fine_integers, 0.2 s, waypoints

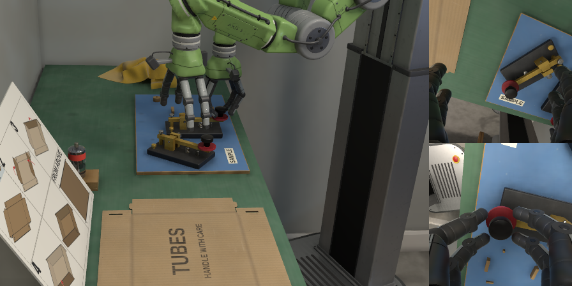R 420 -29 77, 0 0 -100, 100 -9 0, 29, tips 18 -22 146, 18 23 147, -18 22 147, -18 -23 147. L 608 149 166, 0 0 -100, 0 -100 0, 126, tips 18 74 147, 18 -74 147, -18 -74 147, -18 74 147. Base. Camera 1149 1320 705, -42 -80 -43, -89 45 5
42006,-2856,7680,-23114,-21216,37,2936,1815,-2248,14621,1842,2288,14665,-1842,2238,14668,-1842,-2258,14669,60809,14858,16642,31414,2,-36,12610,1842,7401,14657,1842,-7408,14653,-1842,-7408,14653,-1843,7409,14653,0,0,0

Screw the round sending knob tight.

41990,-2837,7956,-23105,-21229,36,2907,1813,-2388,14619,1842,2369,14666,-1842,2374,14671,-1842,-2365,14671,60772,14850,16673,31416,1,-14,12610,1842,7401,14657,1842,-7409,14653,-1842,-7408,14653,-1842,7409,14653,1,-9,-3
